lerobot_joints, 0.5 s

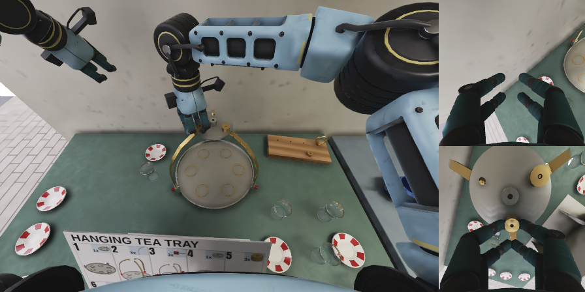R joints 115 0 -104 74 -62 84 41, 452 73 299, -1 0 -100, -88 -47 0, 17, tips 18 -17 130, 19 17 130, -19 5 126, -19 -6 127. L joints 103 67 -79 103 77 -79 81, 579 327 409, 64 0 -77, -54 -71 -45, 21, tips 19 18 131, 19 -18 131, -19 -18 131, -19 18 131. Torso joints 680. Base. Head 0 52. Camera 128 2 633, 61 0 -79, 0 -100 0
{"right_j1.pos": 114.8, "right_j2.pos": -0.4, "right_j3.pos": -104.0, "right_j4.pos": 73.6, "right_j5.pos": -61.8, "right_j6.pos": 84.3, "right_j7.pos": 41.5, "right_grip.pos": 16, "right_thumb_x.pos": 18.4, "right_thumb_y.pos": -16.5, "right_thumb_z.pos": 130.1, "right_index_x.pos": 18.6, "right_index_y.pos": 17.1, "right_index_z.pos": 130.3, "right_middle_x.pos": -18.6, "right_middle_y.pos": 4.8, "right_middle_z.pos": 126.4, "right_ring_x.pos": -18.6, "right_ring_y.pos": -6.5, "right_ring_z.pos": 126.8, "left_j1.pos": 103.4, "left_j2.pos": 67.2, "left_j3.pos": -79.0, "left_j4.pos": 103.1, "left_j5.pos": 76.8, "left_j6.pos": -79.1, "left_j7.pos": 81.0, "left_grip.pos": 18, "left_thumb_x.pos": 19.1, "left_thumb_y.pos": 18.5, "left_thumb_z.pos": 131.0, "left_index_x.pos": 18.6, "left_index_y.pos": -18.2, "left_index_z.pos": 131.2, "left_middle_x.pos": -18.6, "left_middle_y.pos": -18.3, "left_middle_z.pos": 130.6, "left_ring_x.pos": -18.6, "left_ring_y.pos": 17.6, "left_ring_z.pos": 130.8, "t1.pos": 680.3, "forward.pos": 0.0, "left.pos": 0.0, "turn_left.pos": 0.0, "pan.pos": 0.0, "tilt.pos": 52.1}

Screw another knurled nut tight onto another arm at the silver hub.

{"right_j1.pos": 119.3, "right_j2.pos": -3.5, "right_j3.pos": -111.8, "right_j4.pos": 69.3, "right_j5.pos": -54.0, "right_j6.pos": 80.7, "right_j7.pos": 93.5, "right_grip.pos": 2, "right_thumb_x.pos": 18.7, "right_thumb_y.pos": -2.7, "right_thumb_z.pos": 124.9, "right_index_x.pos": 18.6, "right_index_y.pos": -5.7, "right_index_z.pos": 120.3, "right_middle_x.pos": -18.6, "right_middle_y.pos": -5.2, "right_middle_z.pos": 121.3, "right_ring_x.pos": -18.6, "right_ring_y.pos": 4.2, "right_ring_z.pos": 121.1, "left_j1.pos": 103.3, "left_j2.pos": 67.2, "left_j3.pos": -79.1, "left_j4.pos": 103.2, "left_j5.pos": 76.8, "left_j6.pos": -79.0, "left_j7.pos": 81.1, "left_grip.pos": 18, "left_thumb_x.pos": 19.1, "left_thumb_y.pos": 18.6, "left_thumb_z.pos": 131.1, "left_index_x.pos": 18.6, "left_index_y.pos": -18.9, "left_index_z.pos": 131.3, "left_middle_x.pos": -18.6, "left_middle_y.pos": -18.9, "left_middle_z.pos": 130.6, "left_ring_x.pos": -18.6, "left_ring_y.pos": 17.6, "left_ring_z.pos": 130.9, "t1.pos": 681.0, "forward.pos": 0.0, "left.pos": -0.1, "turn_left.pos": 0.0, "pan.pos": 0.0, "tilt.pos": 52.1}
